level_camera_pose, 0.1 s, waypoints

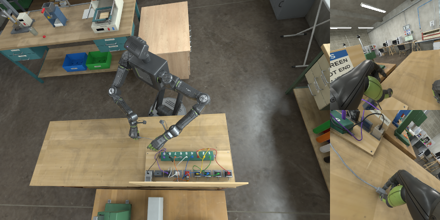R -462 1473 475, 1 100 0, -19 0 -98, 0, tips 15 36 124, 16 57 126, 6 44 69, -9 40 61, -21 40 55. L -295 1261 339, -62 78 -6, 54 48 69, 23, tips 15 -21 125, 15 -73 125, 7 -44 74, -10 -40 66, -21 -39 60. Base. Camera 1492, -13 89 44, 99 15 0
R385868369501600500481500402000t500500500i500500500m500500500r500500500l500500500 L426815335438578494554548569023t500500500i500500500m500500500r500500500l500500500 B500500500

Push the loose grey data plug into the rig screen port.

R385861369500600500480500402000t502517494i503482493m500500497r499500497l500500498 L426815335438578495554547569023t500499500m500500499r500499499
